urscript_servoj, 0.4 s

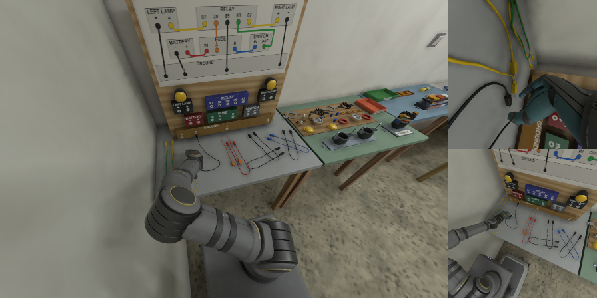R joints -74 55 -59 112 154 16 -161, 563 142 36, 48 -50 -72, 72 69 0, 22, tips 13 14 105, 13 63 106, 6 37 62. Torso joints 519. Base. Head -15 48. Camera 16 139 669, 65 -17 -74, -26 -97 0
servoj([-1.2939, 0.9613, -1.0312, 1.9556, 2.6853, 0.2819, -2.8156])
rq_move(184)
set_thumb([0.013, 0.014, 0.105])
set_index([0.013, 0.063, 0.106])
set_middle([0.006, 0.037, 0.062])
set_torso([0.519])
set_base([0.000, 0.000, 0.0000])
set_head([-0.2602, 0.8390])

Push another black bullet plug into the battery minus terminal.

servoj([-1.2956, 1.0938, -1.0501, 1.9116, 2.6594, 0.3191, -2.6765])
rq_move(215)
set_thumb([0.013, 0.022, 0.103])
set_index([0.014, 0.053, 0.104])
set_base([0.000, 0.000, -0.0005])
set_head([-0.2591, 0.8386])
